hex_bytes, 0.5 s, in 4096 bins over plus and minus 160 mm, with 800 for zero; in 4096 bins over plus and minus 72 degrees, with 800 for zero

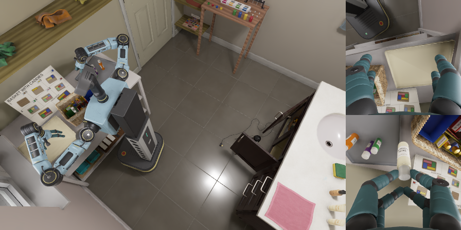R -761 1153 988, -45 88 14, -29 1 -96, 15, tips 18 -14 130, 19 17 131, -19 6 128, -19 -6 128. L -845 1188 412, -3 100 4, -76 0 -66, 112, tips 19 66 131, 19 -66 131, -19 -66 131, -19 66 131. Base. Camera 2210, -3 90 44, 100 3 0

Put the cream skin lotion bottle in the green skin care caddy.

766DC88616E88015F3FF2800800800800800800800800800800800800801804802800800800000800800800800800800800800800800800800800800800
